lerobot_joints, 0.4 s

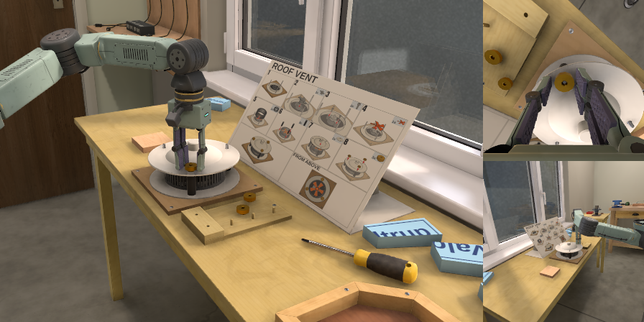R joints -41 106 83 103 73 93 81, 701 -107 101, 0 0 -100, -58 81 0, 36. Torso joints 579. Base. Camera 264 -1075 568, 47 79 -40, 86 -50 1
{"j1.pos": -40.8, "j2.pos": 106.2, "j3.pos": 83.2, "j4.pos": 102.8, "j5.pos": 72.8, "j6.pos": 92.9, "j7.pos": 80.9, "grip.pos": 30, "t1.pos": 579.0, "forward.pos": 0.0, "left.pos": 0.0, "turn_left.pos": 0.0}

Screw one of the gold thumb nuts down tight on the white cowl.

{"j1.pos": -41.1, "j2.pos": 109.2, "j3.pos": 85.6, "j4.pos": 102.7, "j5.pos": 70.4, "j6.pos": 90.1, "j7.pos": 33.1, "grip.pos": 30, "t1.pos": 580.2, "forward.pos": 0.0, "left.pos": -0.2, "turn_left.pos": 0.0}
